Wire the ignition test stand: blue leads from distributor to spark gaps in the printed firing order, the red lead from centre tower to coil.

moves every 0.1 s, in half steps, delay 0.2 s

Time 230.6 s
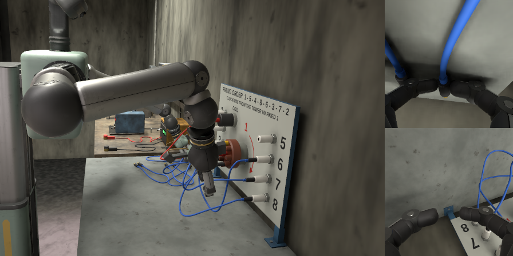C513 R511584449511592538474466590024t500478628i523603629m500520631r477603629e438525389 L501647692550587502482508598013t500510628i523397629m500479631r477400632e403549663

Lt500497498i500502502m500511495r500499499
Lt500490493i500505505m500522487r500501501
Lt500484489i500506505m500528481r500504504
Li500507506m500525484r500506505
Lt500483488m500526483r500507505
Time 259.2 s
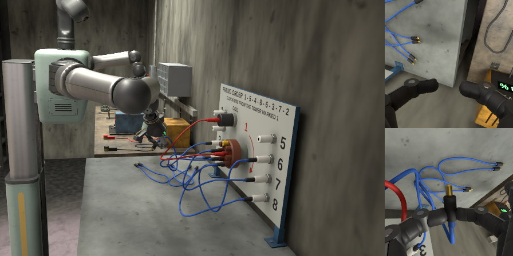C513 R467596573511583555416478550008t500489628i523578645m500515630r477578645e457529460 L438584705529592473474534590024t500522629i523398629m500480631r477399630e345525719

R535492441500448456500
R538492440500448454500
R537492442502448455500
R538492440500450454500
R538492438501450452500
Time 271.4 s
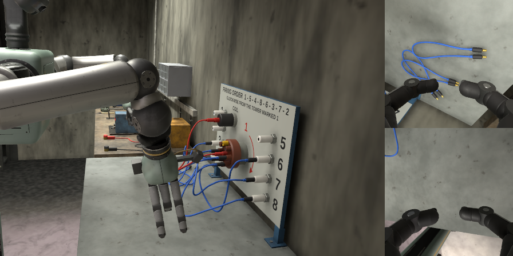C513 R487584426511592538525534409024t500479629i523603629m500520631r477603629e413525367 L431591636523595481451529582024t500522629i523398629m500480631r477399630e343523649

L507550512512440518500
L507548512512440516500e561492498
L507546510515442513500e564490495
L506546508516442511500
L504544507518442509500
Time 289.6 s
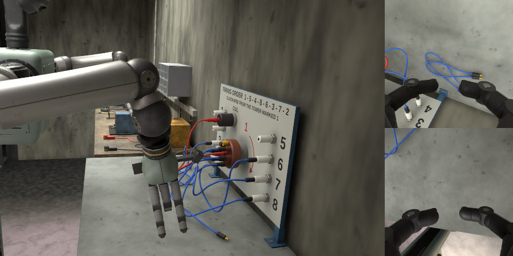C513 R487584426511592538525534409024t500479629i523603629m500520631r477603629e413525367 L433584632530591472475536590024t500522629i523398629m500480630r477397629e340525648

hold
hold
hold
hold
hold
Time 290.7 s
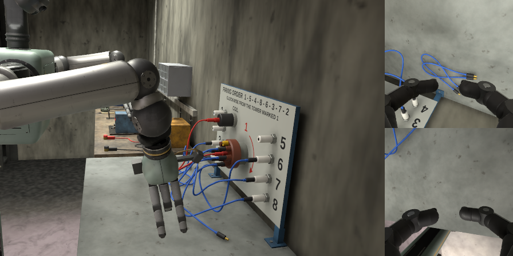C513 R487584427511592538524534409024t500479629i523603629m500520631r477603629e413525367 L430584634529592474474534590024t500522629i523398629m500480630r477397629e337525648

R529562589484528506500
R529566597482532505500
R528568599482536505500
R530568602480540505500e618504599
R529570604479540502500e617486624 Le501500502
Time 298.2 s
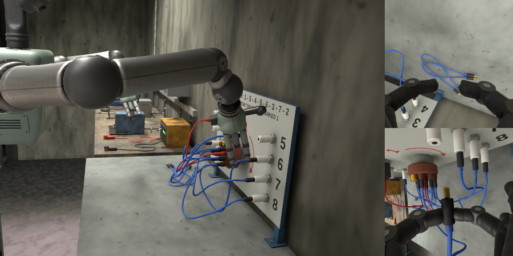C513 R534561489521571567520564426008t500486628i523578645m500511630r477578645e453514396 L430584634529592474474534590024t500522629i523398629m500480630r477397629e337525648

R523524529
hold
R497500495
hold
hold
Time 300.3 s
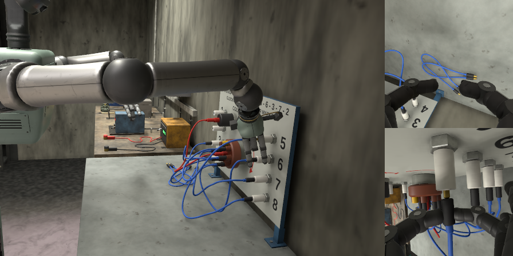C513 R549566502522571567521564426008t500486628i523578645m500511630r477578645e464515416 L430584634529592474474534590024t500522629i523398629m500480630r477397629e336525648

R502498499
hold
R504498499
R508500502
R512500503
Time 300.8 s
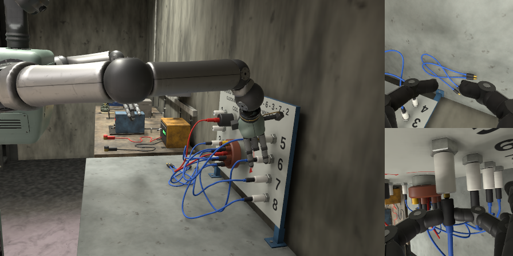C513 R550566502522571567521564426008t500486628i523578645m500511630r477578645e465514418 L430584634530592474474534590024t500522629i523398629m500480630r477397629e336525648

R515500504
R520500503
R522500504
R517500505
hold
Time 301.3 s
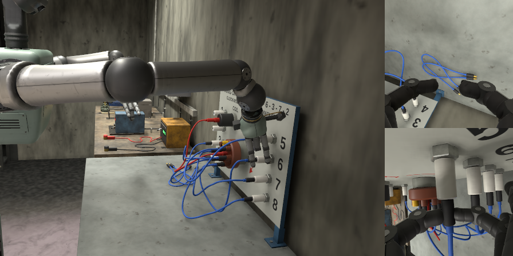C513 R551567503522571567521564426007t500486627i523578645m500511629r477578645e466514420 L429584634530592474474534590024t500522629i523398629m500480630r477397629e337525648

hold
hold
R511498499
R507498498
hold
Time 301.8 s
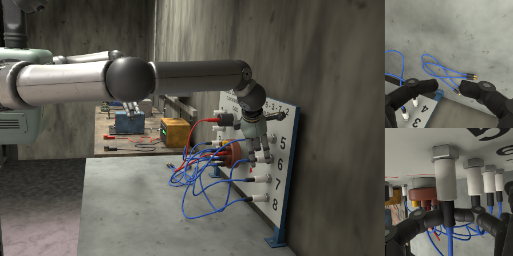C513 R551567503522571567521564426007t500486627i523578645m500512629r477578645e466514422 L429584634530592474474534590024t500522629i523398629m500480630r477397629e337525648

R509496498
R511496499
R515496500
R518496501
R520496501 L502500499
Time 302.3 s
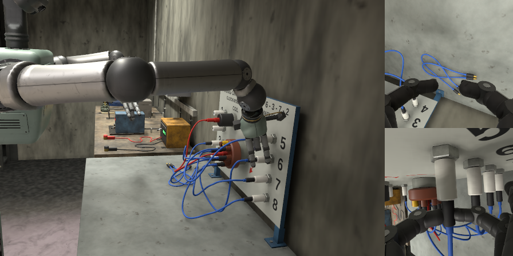C513 R551567503522571567521564426007t500486627i523578645m500511629r477578645e466514421 L430584634530592474474534590024t500522629i523398629m500480630r477397629e337525648

R522498502
R524498503
hold
hold
hold
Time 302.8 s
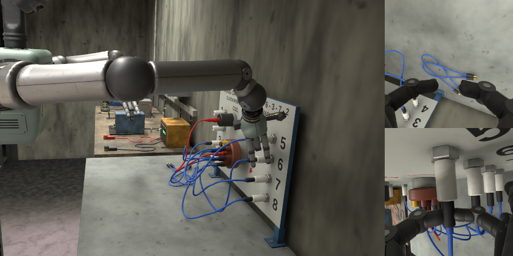C513 R551567503522571567520564426007t500486627i523578645m500512629r477578645e466514422 L429584634530592474474534590024t500522629i523398629m500480630r477397629e337525648

R511498499t500509495m500484491
R499498498t500500501m500499500
R499498498t500499500m500499500
Rm500499500
Rt500500499m500499499
R494498498500498500500t500499499m500500499
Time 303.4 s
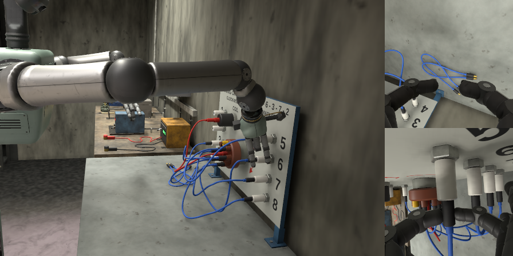C513 R552567503523570567521564426011t500485628i523578645m500513630r477578645e466515420 L430584634529592474474534590024t500522629i523398629m500480630r477397629e337525648

Rt500495500i500502499m500504500r500502499
Rt500493501i500513493m500507500r500512494
Ri500514492m500507500r500514492
Rt500497501i500514492m500504500r500514492
Rt500500501i500512491m500501501r500513491
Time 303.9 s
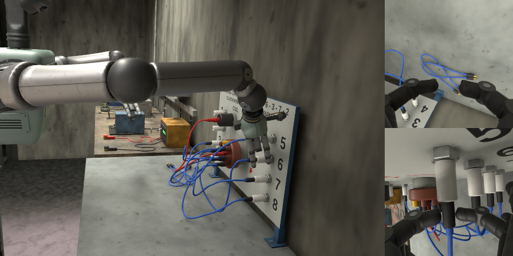C513 R551567503522570567521564426018t500481627i523582644m500517630r477582643e466514420 L430584634529592474474534590024t500522629i523398629m500480630r477397629e336525648

Ri500510492r500510492
Ri500507494
Rr500503497
R497498497i500502498r500504496
Rr500504496
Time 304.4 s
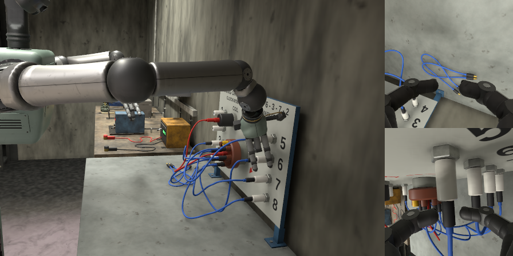C513 R551567503522570567521564426024t500478628i523599632m500520631r477599632e466514420 L430584634529592474474534590024t500522629i523398629m500480630r477397629e336525648

R497498495i500501499
hold
R497498497
hold
R493496496
R488494490
R487494488
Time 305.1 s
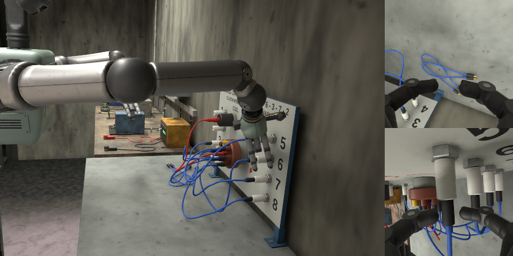C513 R551567503522570567521564426024t500479629i523602629m500520631r477598633e465514419 L430584634529592474474534590024t500522629i523398629m500480630r477397629e336525648

Rr500504496
hold
hold
hold
Rr500504496
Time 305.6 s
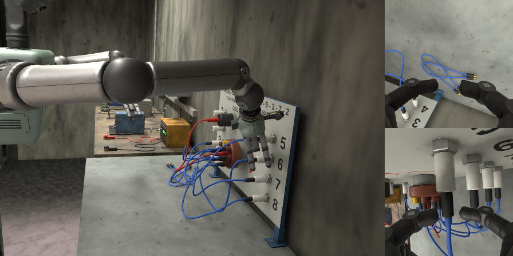C513 R549566502522570568521564426024t500479629i523602629m500520631r477598633e465514417 L430584634529592474474534590024t500522629i523398629m500480630r477397629e336525648

Rt500503500m500496500
Rt500505500m500495500
Rm500495500
Rm500495500
Rt500503500m500495500
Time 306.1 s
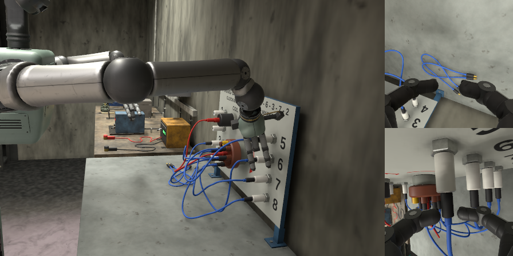C513 R549566502522570568521564426018t500482629i523602629m500517631r477598633e465514417 L430584634529592474474534590024t500522629i523398629m500480630r477397629e336525648

Rt500498500m500495500
Rm500498500
Rt500506496i500498502m500489493r500503497
Rt500514492i500496504m500479485r500501500
Rt500519488i500494505m500473478r500497502
Rt500517489i500494505m500474479r500495504
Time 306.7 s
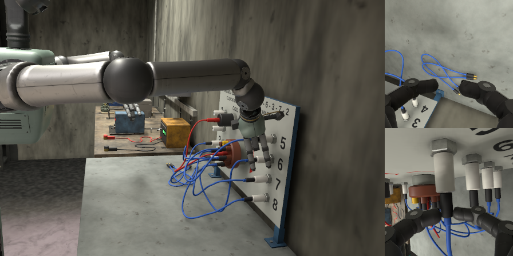C513 R549566501522570567521564426011t500483628i523602629m500511630r477598633e465514417 L430584634529592474474534590024t500522629i523398629m500480630r477397629e336525648

Rt500519488i500494505m500472478r500494505
Ri500493505r500493505
Ri500493505r500496503
Ri500494504r500497502
Ri500494504r500498501
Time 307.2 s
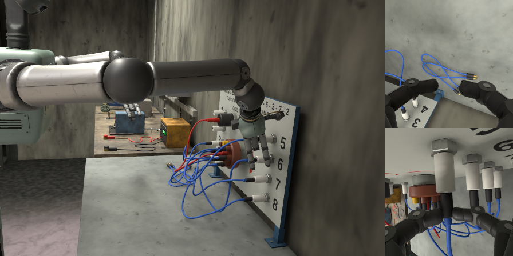C513 R549566502522570568521564426009t500485628i523594637m500511631r477591638e465514417 L430584634529592474474534590024t500522629i523398629m500480630r477397629e336525648

hold
Rr500498501
Rr500497502
hold
hold
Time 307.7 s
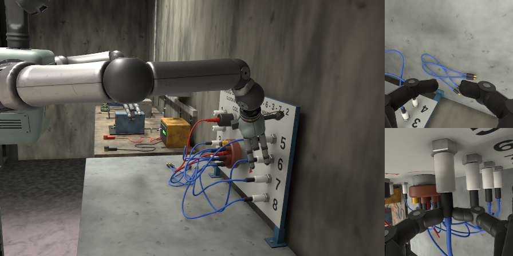C513 R549566502522570568521564426008t500485628i523586642m500511631r477587641e465514417 L430584634529592474474534590024t500522629i523398629m500480630r477397629e336525648

Ri500510493r500511492
Ri500512491
Ri500512491r500512491
Ri500512490r500511491
Ri500508493
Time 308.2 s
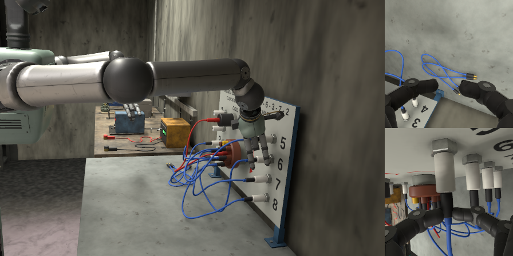C513 R549566502522570568521564426008t500485628i523592638m500511631r477593637e465514417 L430584634529592474474534590024t500522629i523398629m500480630r477397629e336525648

hold
hold
hold
hold
R501498498
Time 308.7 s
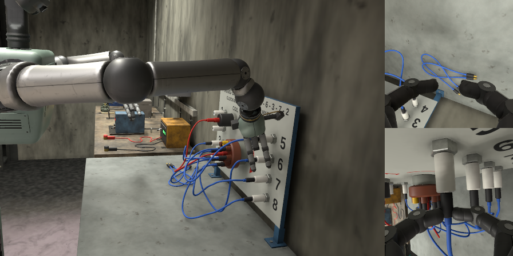C513 R549566502522570567521564426009t500485628i523603628m500511631r477603629e465514417 L430584634529592474474534590024t500522629i523398629m500480630r477397629e336525648

R504498499
R510498501
R515498500
R518498501
R520498501
hold
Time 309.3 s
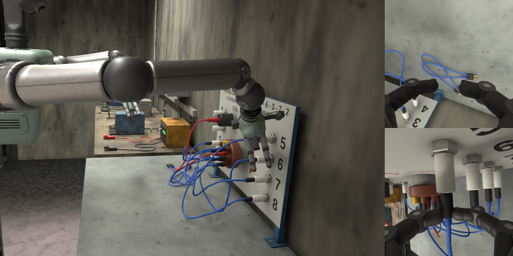C513 R550566502521571567521564426009t500485628i523603628m500511631r477603628e465514419 L429584634530592474474534590024t500522629i523398629m500480630r477397629e336525648

hold
hold
hold
R507498498t500514491m500477484
R499498498500500500500t500505498m500491496
R497498497t500499500m500499500
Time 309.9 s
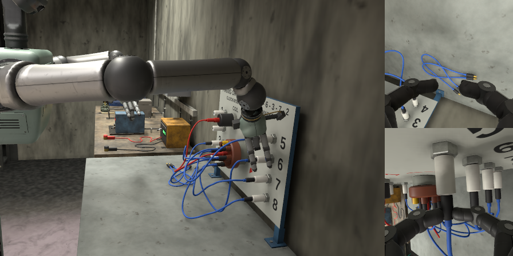C513 R550566502521571567521564426009t500485628i523603628m500511631r477603628e466514420 L429584634530592474474534590024t500522629i523398629m500480630r477397629e337525648

Rm500501500
Rt500499500
Rt500499500m500502500
Rt500497500m500503500
Rt500492501m500509500
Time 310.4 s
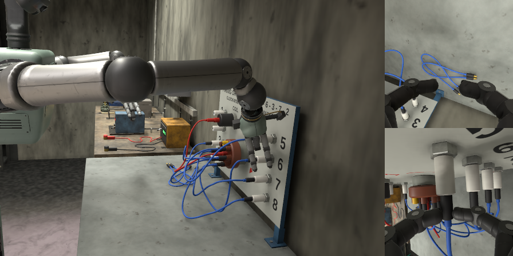C513 R550566502521571567521564426011t500484628i523603628m500512631r477603628e465514418 L430584634529592474474534590024t500522629i523398629m500480630r477397629e337525648

Rt500493500i500500501m500508500
Rt500497500m500505500r500499500
R497498497i500499501
hold
R495496495r500501500 L503500497499498502500t500499500m500501500
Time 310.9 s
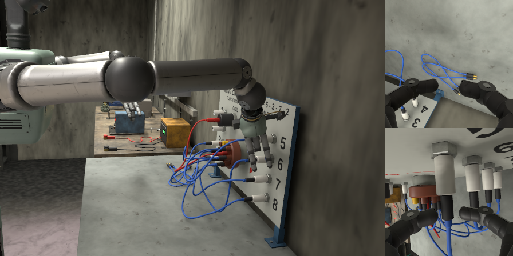C513 R550566502521571567521564426025t500477629i523604628m500520631r477603629e465514418 L430584634529592474474534590024t500522629i523398629m500480630r477397629e336525648

R484484481r500500501 L522514494500488506500t500499499m500502499
R471474461r500500501 L546532490501478511500t500494497i500503502m500509496r500502502
R453480437498500501500 L570548486502462515500t500501500i500500499m500501500r500500499
R437494420494498500500 L588560483503446519500t500496499i500502501m500506498r500501501
R429512412489498501500r500501499 L593562480505438520500t500501501i500498498m500497502r500498498
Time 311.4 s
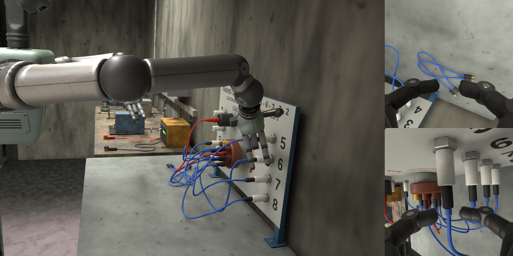C513 R547563498521571567521564426025t500478628i523602629m500520631r477603629e463513413 L435588633527593476465533588020t500520628i523399630m500483629r477398630e343525649

R427524413487496503500 L589562479507438521500i500499500e630502486
R424528415487496503500 L588562483508436517500t500501501
R424528415485496502500e448502440 L591560488511434513500i500499500e629492463
R422530414484494504500 L587570487511434513500e633502448
R424530415484494504500 L583574486512434510500e629522438
